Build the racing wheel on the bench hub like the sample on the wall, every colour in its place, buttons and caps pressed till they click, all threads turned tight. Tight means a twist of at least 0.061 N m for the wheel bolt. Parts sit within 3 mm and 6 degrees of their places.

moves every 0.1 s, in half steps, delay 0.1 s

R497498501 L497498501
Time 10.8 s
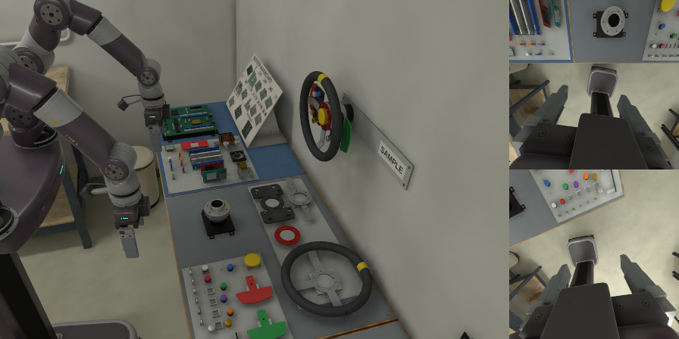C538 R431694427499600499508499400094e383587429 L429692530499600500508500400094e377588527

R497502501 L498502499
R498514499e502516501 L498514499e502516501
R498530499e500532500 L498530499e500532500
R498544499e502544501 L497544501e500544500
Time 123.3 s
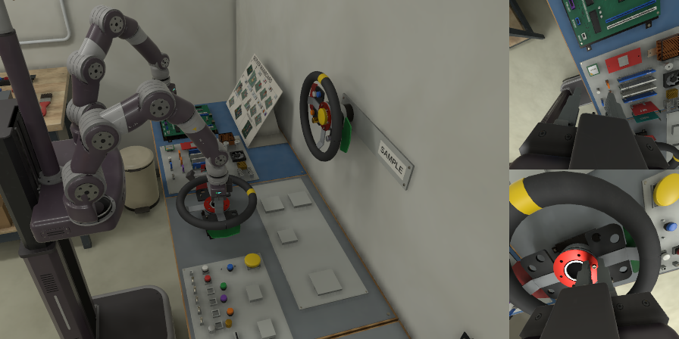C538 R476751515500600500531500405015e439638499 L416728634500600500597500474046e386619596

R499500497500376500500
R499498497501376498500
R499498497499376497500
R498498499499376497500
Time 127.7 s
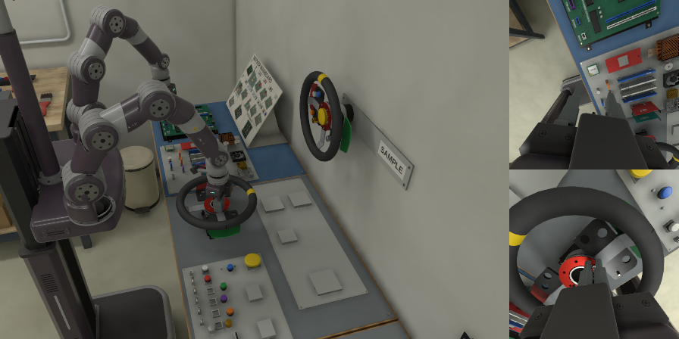C538 R476751515500600500461500408007e439638499 L416728634500600500597500474046e386619596

R497498497500596500500
R497498497500612500500
R499498497502616501500
R499498497502616501500
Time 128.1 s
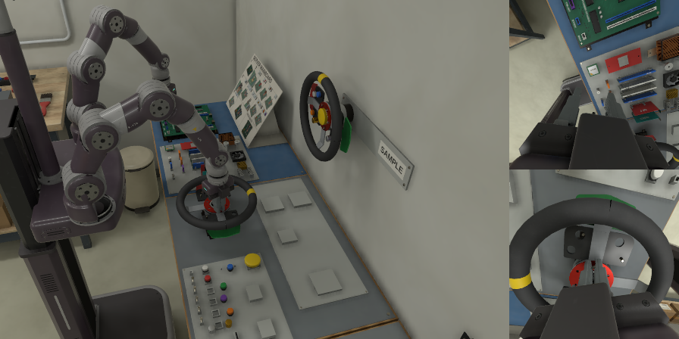C538 R476751515500600499414500450007e438638499 L416728634500600500597500474046e386619596

R499498497500486500500
hold
hold
hold
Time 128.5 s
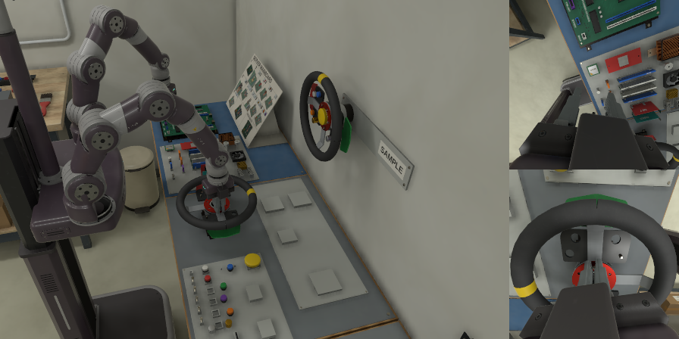C538 R476751515500600499412500453007e438638499 L416728634500600500597500474046e386619596

hold
R498498499500500500513
hold
hold
hold
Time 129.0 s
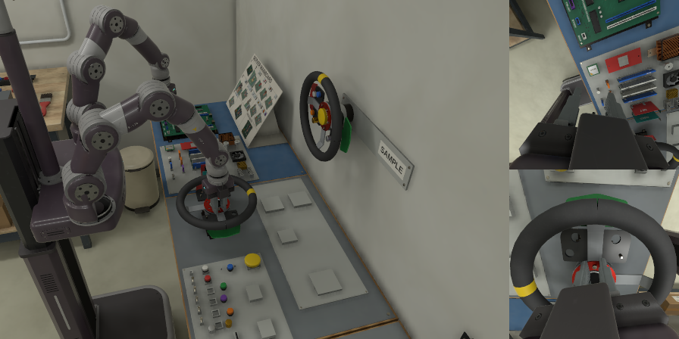C538 R476751515500600499412500453020e438638499 L416728634500600500597500474046e386619596

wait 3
R497488497
R497478497500496500500
R496460490500478500500
R493448480500456500500
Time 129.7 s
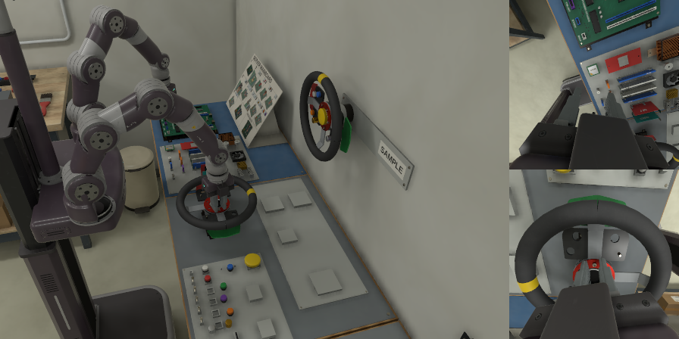C538 R476747514500600499415500448020e436635498 L416728634500600500597500474046e386619596

R487446462501428498500
R482456445500406500500
R478474426500394500500
R477488415498392499500
